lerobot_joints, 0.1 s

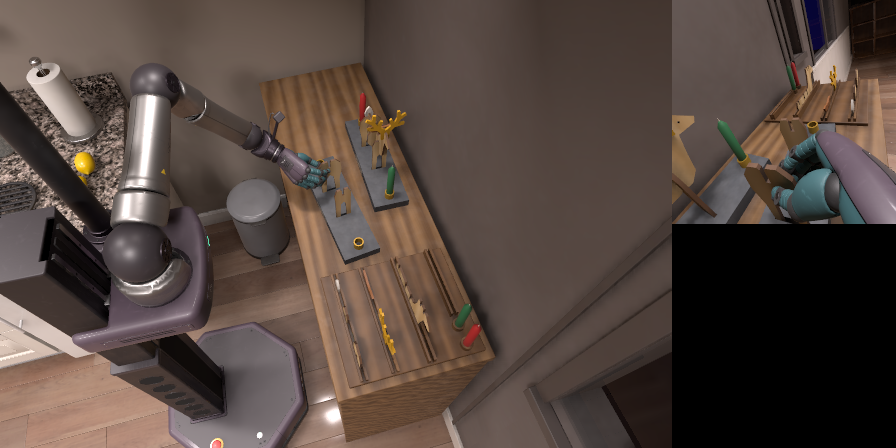R joints -78 73 -21 81 129 -58 28, 472 361 129, 80 12 -59, 17 -98 3, 2, tips 15 41 124, 21 58 125, 4 57 123, -12 64 122, -28 66 109. Torso joints 876. Base. Camera 364 -481 1142, 8 54 -84, 98 -21 -4
{"j1.pos": -78.1, "j2.pos": 73.3, "j3.pos": -20.7, "j4.pos": 81.3, "j5.pos": 129.1, "j6.pos": -57.7, "j7.pos": 28.0, "grip.pos": 2, "thumb_x.pos": 14.9, "thumb_y.pos": 40.7, "thumb_z.pos": 124.1, "index_x.pos": 20.9, "index_y.pos": 57.9, "index_z.pos": 124.8, "middle_x.pos": 3.6, "middle_y.pos": 57.4, "middle_z.pos": 123.1, "ring_x.pos": -12.4, "ring_y.pos": 64.3, "ring_z.pos": 121.8, "little_x.pos": -27.7, "little_y.pos": 66.3, "little_z.pos": 109.3, "t1.pos": 876.1, "forward.pos": 0.0, "left.pos": 0.0, "turn_left.pos": 0.0}

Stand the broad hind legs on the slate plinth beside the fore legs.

{"j1.pos": -77.9, "j2.pos": 74.1, "j3.pos": -20.5, "j4.pos": 80.7, "j5.pos": 129.0, "j6.pos": -57.6, "j7.pos": 28.3, "grip.pos": 0, "thumb_x.pos": 14.6, "thumb_y.pos": 49.4, "thumb_z.pos": 121.3, "index_x.pos": 20.7, "index_y.pos": 53.8, "index_z.pos": 123.5, "middle_x.pos": 3.9, "middle_y.pos": 53.6, "middle_z.pos": 121.9, "ring_x.pos": -12.5, "ring_y.pos": 64.2, "ring_z.pos": 121.8, "little_x.pos": -27.6, "little_y.pos": 66.2, "little_z.pos": 109.3, "t1.pos": 876.1, "forward.pos": 0.0, "left.pos": 0.2, "turn_left.pos": 0.0}
